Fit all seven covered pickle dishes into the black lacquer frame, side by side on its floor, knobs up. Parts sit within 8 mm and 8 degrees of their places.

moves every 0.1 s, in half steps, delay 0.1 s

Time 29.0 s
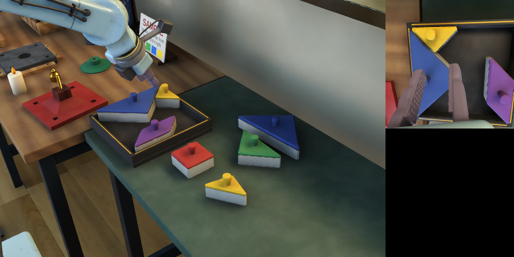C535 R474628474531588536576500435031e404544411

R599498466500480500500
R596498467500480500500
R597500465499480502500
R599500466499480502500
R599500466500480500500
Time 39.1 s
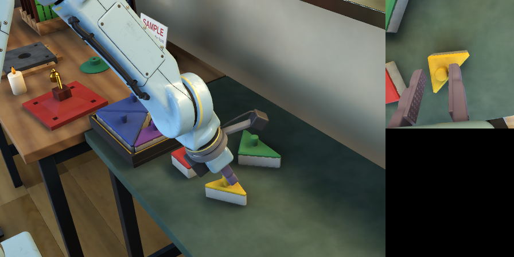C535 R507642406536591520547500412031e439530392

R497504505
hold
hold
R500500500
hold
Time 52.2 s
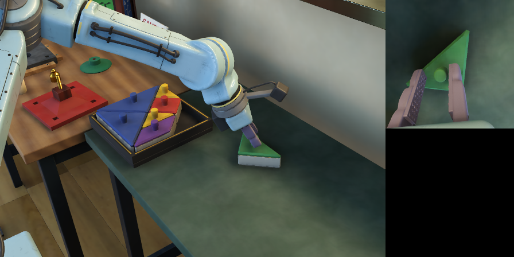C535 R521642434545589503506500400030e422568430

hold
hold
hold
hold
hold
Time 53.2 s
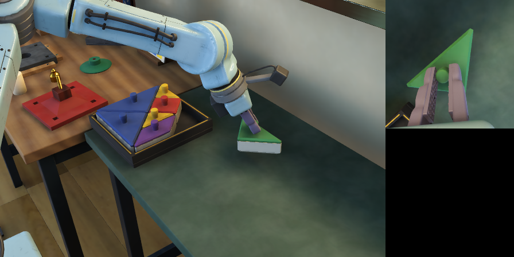C535 R520630435545589506512500401014e419558424

R482472509500466500500
R480492512500464500500
R479498509500464500500
R479498509500464500500
R479500509500464500500
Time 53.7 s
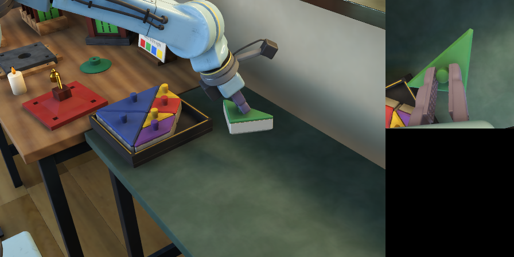C535 R515624437541589518541500409014e420548416

R481500510500464500500
R479500509500464500500
R478498511502464501500
R478498511502464501500
R479498509500464500500
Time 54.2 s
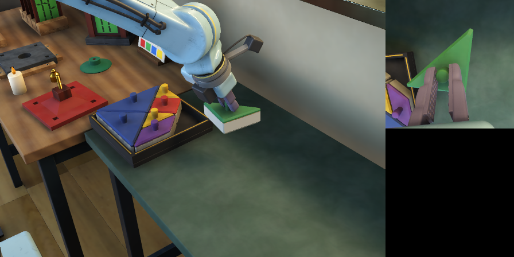C535 R509624441531589533572500431014e425537404

R478500511500464500500
R478500511500464500500
R477498508500464500500
R477498508500464500500
R478500511500464500500
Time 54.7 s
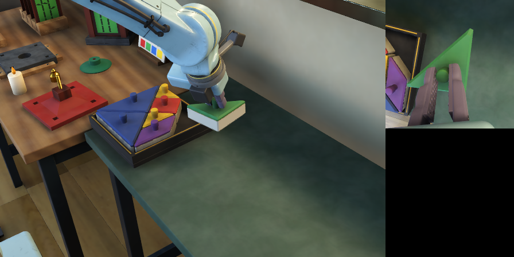C535 R503624443518589541591500460014e431532397

R478500511500464500500
R479498509500464500500
R478498511500464500500
R477500510500464500500
R477498510500464500500
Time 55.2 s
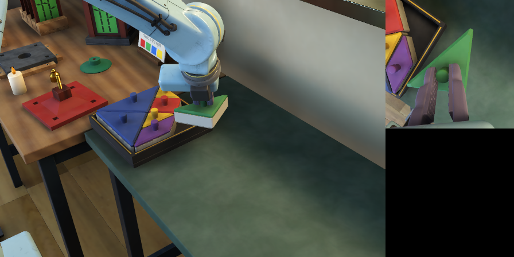C535 R496624446503589545600500493014e435531394

R478498511502464501500
R477500510500464500500
R477500508500464500500
R477498510500464500500
R477500510500464500500
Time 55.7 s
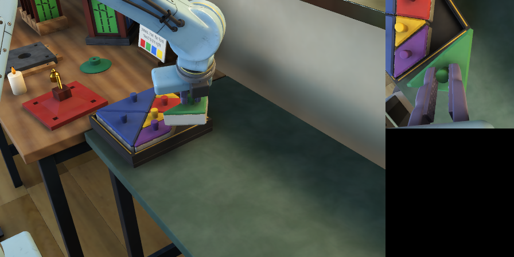C535 R490624449488589543596500528014e439531393

R476500512500464500500
R477500510500464500500
R477498508500464500500
R475498509500464500500
R475500509499464502500
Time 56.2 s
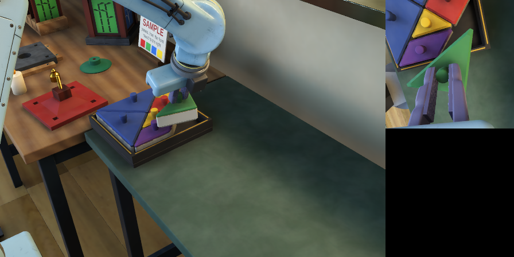C535 R484624452475589537582499557014e441532394

R477502510500464500500
R482502509500470500500
R486502504500480500500
R493502501500490500500
hold
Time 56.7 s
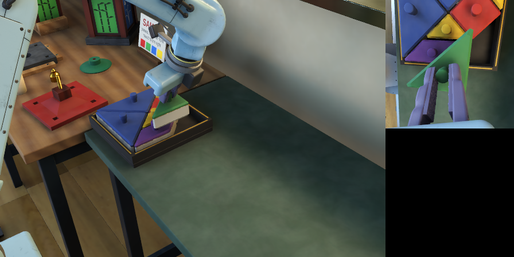C535 R478624454465589528562500579014e443534396

hold
hold
R517500527
R533500553
R534508556
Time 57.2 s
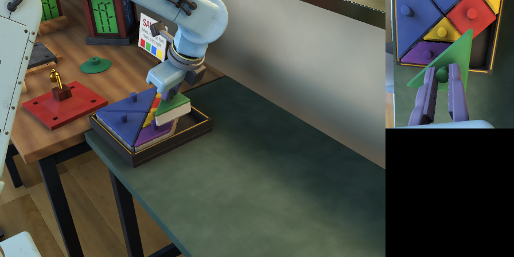C535 R482625460465589527561500579014e446538400

R525510543500500500500
R519518528
R509526516
R503532506
R499538502e502518517
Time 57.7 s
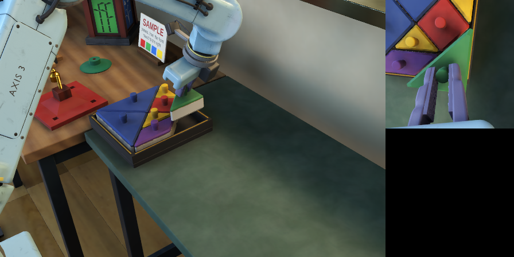C535 R486630467465589527561500579014e450544405

R500538500
R500534500
R501524498
R500518500
R500514500
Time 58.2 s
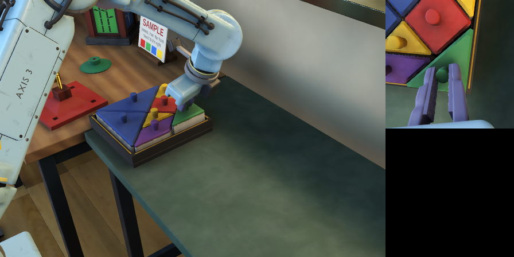C535 R486639467465589527561500579014e451549409

R500510500500500500512
R502504501
R503500504
hold
hold
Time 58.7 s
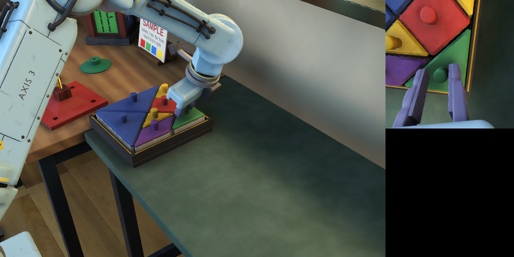C535 R486640467465589527561500579027e452550409

hold
R500472500
R499444497500500500540
R494424490500500500540
R490416481500500500540
R481414467500500500537
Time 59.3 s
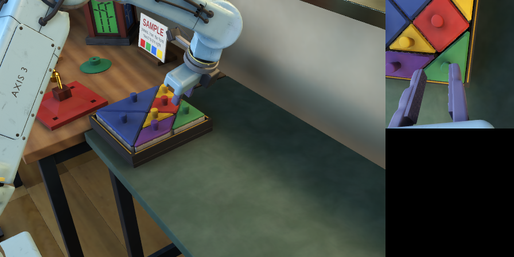C535 R485628466465589527561500579041e448542403

R477426458
R479444459
R483464468
R489484483
hold
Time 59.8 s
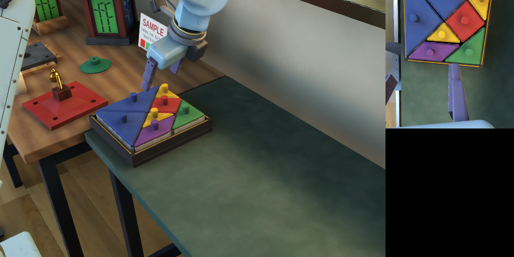C535 R480612456465589528562500579072e442532393

hold
hold
hold
hold
hold
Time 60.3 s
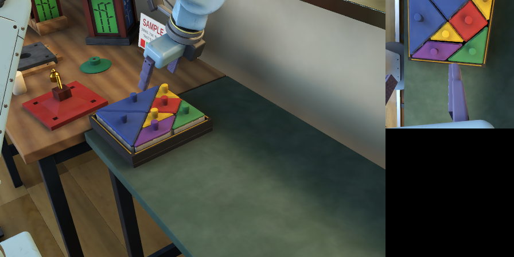C535 R480612456465589527561500579072e442532393

hold
hold
hold
hold
hold
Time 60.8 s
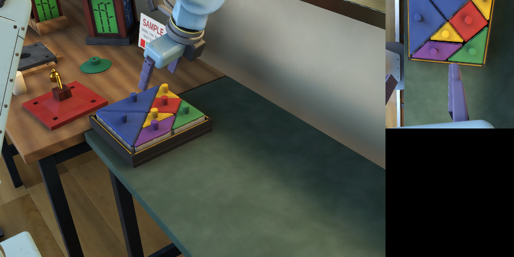C535 R480612456465589527561500579072e442532393

done
